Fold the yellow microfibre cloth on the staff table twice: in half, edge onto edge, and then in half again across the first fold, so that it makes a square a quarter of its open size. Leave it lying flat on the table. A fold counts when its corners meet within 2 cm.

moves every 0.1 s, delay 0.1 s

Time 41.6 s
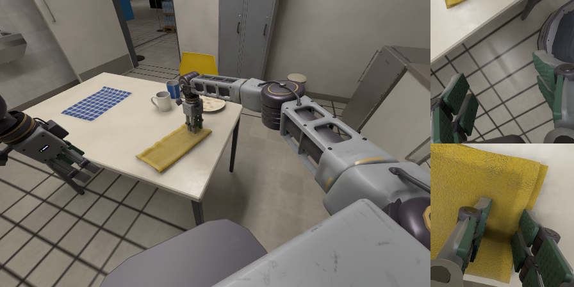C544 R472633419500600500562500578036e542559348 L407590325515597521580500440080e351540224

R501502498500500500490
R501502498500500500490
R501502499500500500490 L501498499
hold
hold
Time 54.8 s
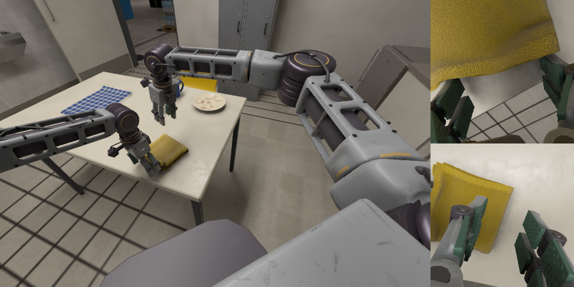C544 R448601392482597514560499580039e551541348 L430631357502600503579500438091e377550272

R511531475507500510500e536511499 L505499505502500499500
R511532475506500509492 L504502505502500498500
R508526479505500507500 L502506503
R505520484503500505500 L501510500
R503510491 L500510499
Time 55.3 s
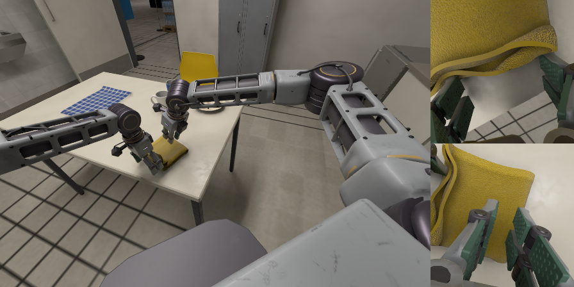C544 R453617381467591525561500580022e569547347 L432633360504600505579500438091e378551273

R501502496 L500509499
L500506498
L500504498
hold
hold
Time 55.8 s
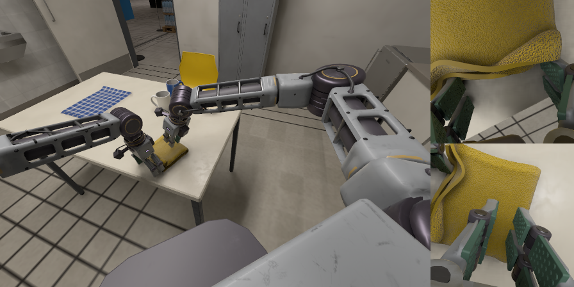C544 R454619380466591525561500580022e571549347 L432636361504600507579501438091e378553273

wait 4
R499499500
hold
hold
hold
R500507498
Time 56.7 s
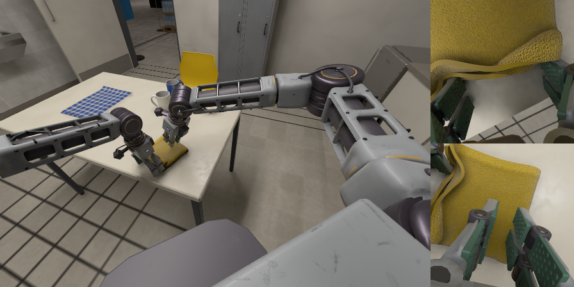C544 R453619380466591525561500580022e571549347 L432636361504600507579501438091e378553273

R499516497
R499519497
R499514498
R500509499
R501505499
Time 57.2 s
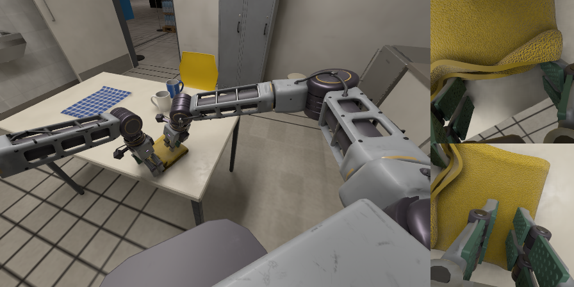C544 R453626379466591525561500580022e569552347 L432636361504600507579501439091e378553273

R502501502
R503499504
R504498505
R504498504
hold
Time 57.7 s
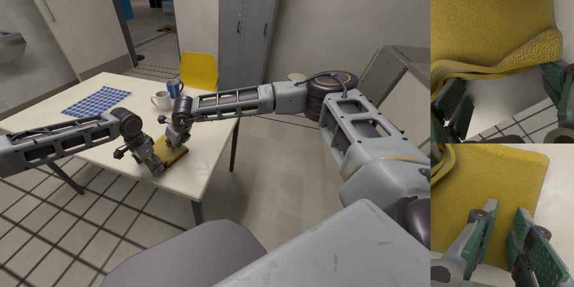C544 R454628381466591525561500580022e571553347 L432636361504600507579501438091e378553273

hold
hold
R499493497
R497489495
R494490492
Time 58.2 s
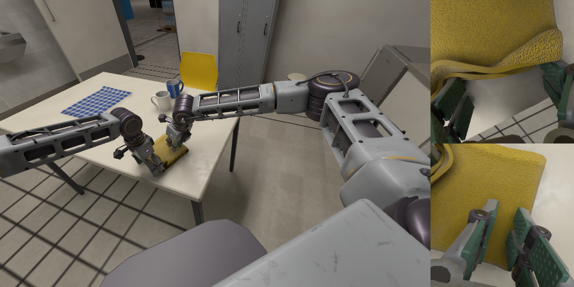C544 R454625381466591525561500580022e571552347 L432636361504600507579501438091e378553273

R493497489
R494504491
R497508495
R500508498
R501506500e495499501
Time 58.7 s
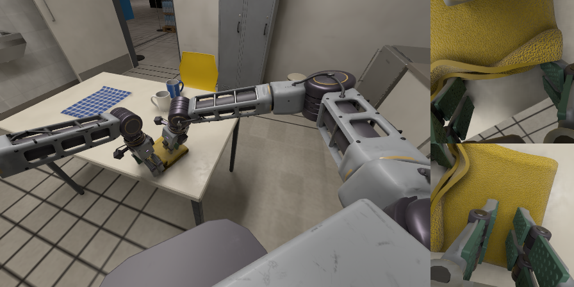C544 R452627377466591525561500580022e569552347 L432636361504600507579501438091e378553273

R500503500e495498501
Re497501500
hold
hold
hold
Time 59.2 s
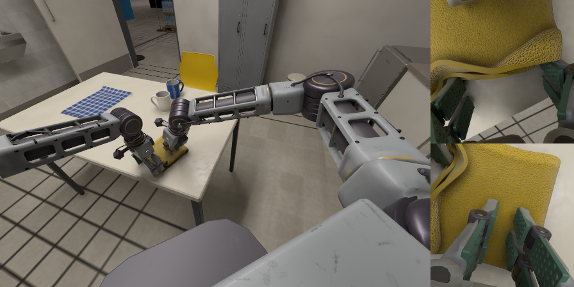C544 R452629378466591525561500580022e568552348 L432636361504600507579501438091e378553273

R500501499
R500502499
hold
hold
R502500501
R503501503
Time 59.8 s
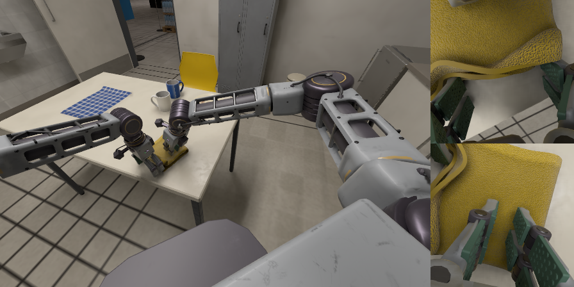C544 R452629378466591525561500580022e568553348 L432636361504600507579501438091e378553273

R504501504
R504500504
R504500503
hold
hold
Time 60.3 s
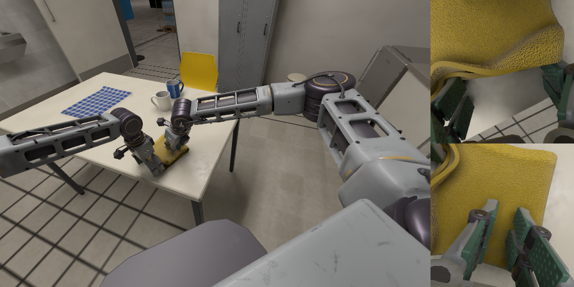C544 R453630379466591525560501580022e569553347 L432636361504600507579501438091e378553273

R501500500
hold
R502500502
R503500503
R503500503
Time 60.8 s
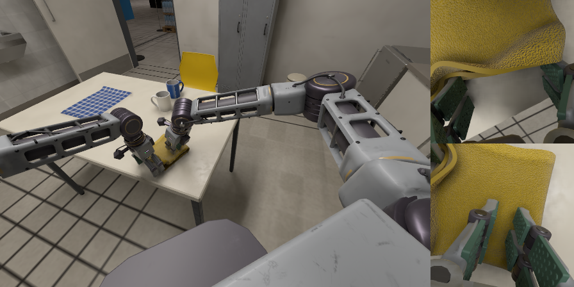C544 R453630380466591525561501580022e569553347 L432636361504600507579501438091e378553273

R502498501
R501493500
R501485499
R500475498
R498470497
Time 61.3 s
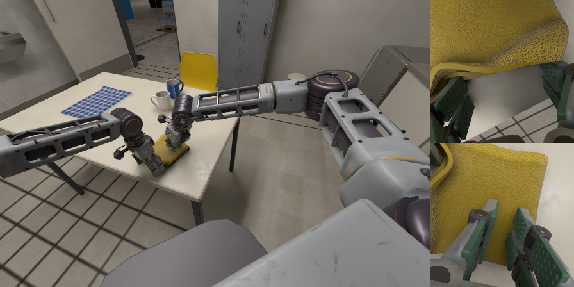C544 R454626380466591525561500580022e570552347 L432636361504600507579501438090e378553273

R498479497
hold
hold
hold
hold
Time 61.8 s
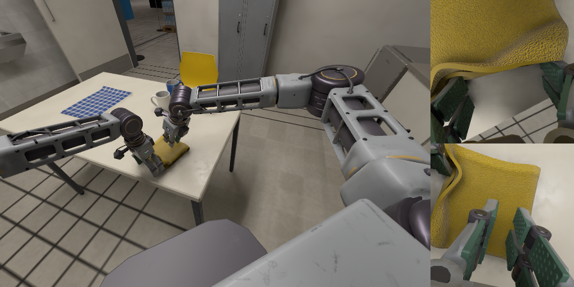C544 R453619380466591525561500580022e571549347 L432636361504600507579501438090e378553273

R500498499 L500497497
L500492497499499500500
L501489497498498500500
L501487499498497501500
L503490501498494501500e507495506
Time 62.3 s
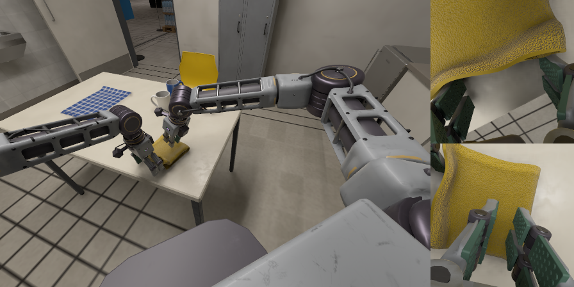C544 R453619380466591525561500580022e571549347 L432633360504600505580500440091e378552273

L505494502499491500500e508497507
L505500502499492500500e508500507
R500501499 L503506501499494501500
R500505500 L502508501
R501513500 L501510499
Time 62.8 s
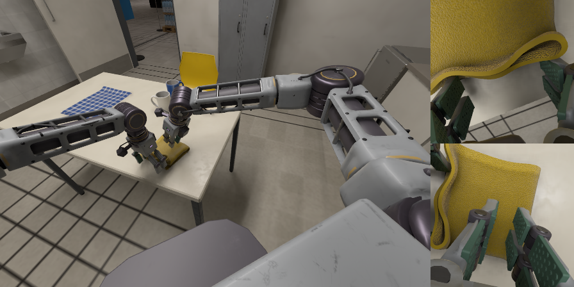C544 R453620380466591525561500580022e571549347 L434634361502600503587500450091e381551276

R501516500 L500509499500500500500
R501516499 L500507499
R500515499 L500506498
R500513499
R500507499
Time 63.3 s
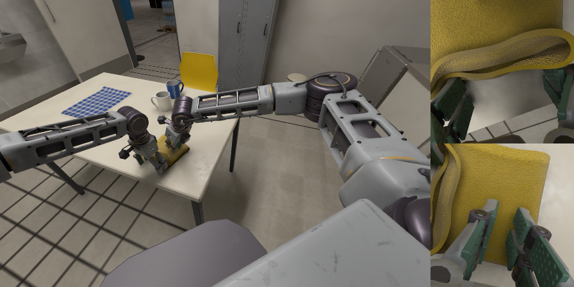C544 R454629380466591525561500580022e570553347 L434636362501600505587501451091e381553276

hold
hold
R501500501
R503500503
R504500504
